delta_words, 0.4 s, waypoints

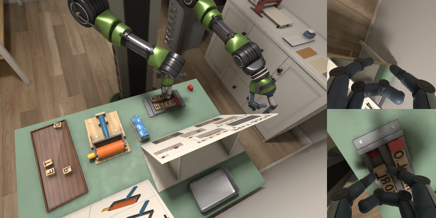R 85 671 506, 4 100 -8, 10 -9 -99, 0, tips 0 -19 145, 12 18 147, -12 -22 98. L 461 574 374, 28 87 -40, 61 -48 -63, 8, tips 0 24 146, 12 -23 147, -12 21 97. Base. Camera 719, 10 85 52, 99 -12 0

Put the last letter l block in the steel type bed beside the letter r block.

R left 1 down 5 cw 2t500504499i500492498m500500500 L right 0 open 1t500500500i500500500m500500500 B500500500
